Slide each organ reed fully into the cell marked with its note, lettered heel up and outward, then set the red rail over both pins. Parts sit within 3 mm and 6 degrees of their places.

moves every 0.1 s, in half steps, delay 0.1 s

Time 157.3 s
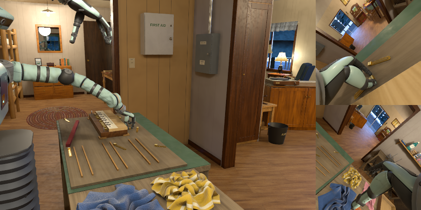C513 R452503437500600500592500540081t513490603i518589604m503590605e375490390 L459627614500600500417500444005t513473605i513447606m505463562e373549596

Lt500495500i501508500
Lt500499500i501507499
L494498499t500495498i501509497m500500499
L494486499t500493497i501510496m500500497
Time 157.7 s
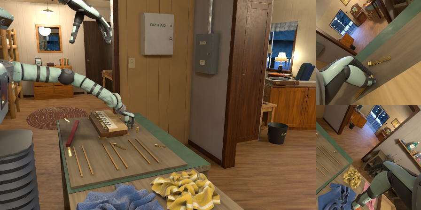C513 R452503437500600500592500540081t513490603i518589604m503590605e375491390 L459627614500600500417500444002t513471605i513449607m505463562e373549596

L496472499i501506497
L496454501t501491497m500500497
L494440501m500500497
L492424501500504498500
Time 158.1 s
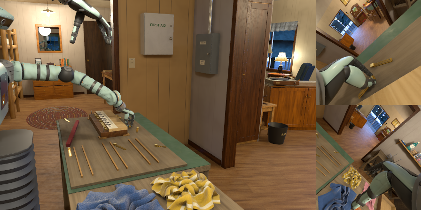C513 R452503437500600500592500540081t513490603i518589604m503590605e375491390 L458622614500600500417500444002t513472605i513452606m505463559e372544598

L488416500500508500500
L473418502498518500500m500500498
L455428505498528500500e446442546
L434450508498544500500
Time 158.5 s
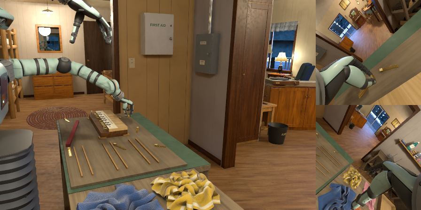C513 R452503437499600500592500540081t513490603i518589604m503590605e375491390 L456605614501600500413501450001t513471604i513451606m505463557e366532605

L418474510496556501500
L409486510496562501500
L405494512496566499500
L405496512496566499500
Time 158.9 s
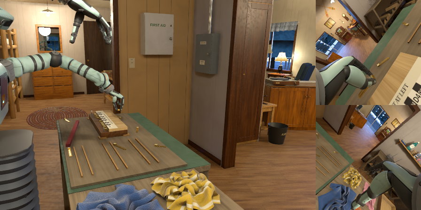C513 R451503437500600500592500540081t513490603i518589604m503590605e375491390 L440598616500600499401500486001t513471604i513451606m505463556e348526618

L407496512498566502500
L407498510498566502500
L407500510496568501500
L407502510496568501500
